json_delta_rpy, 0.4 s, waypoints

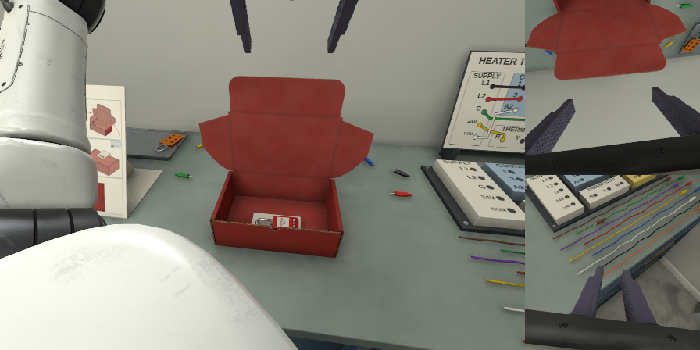R 515 -131 184, 63 0 -78, 0 -100 0, 30. L 438 397 367, 47 52 -71, -75 67 -1, 128. Base. Head 52 38. Camera 123 68 442, 49 62 -61, 79 -62 0

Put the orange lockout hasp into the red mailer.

{"right": {"position": {"x": -0.1, "y": 0.2, "z": 0.2}}, "left": {"position": {"x": 16.0, "y": 112.9, "z": -13.3}, "rotation": {"roll": -6.7, "pitch": -1.1, "yaw": 25.6}}, "base": {"forward": -0.2, "left": 0.0, "turn_left": 0.0}, "head": {"pan": -0.1, "tilt": 0.0}}
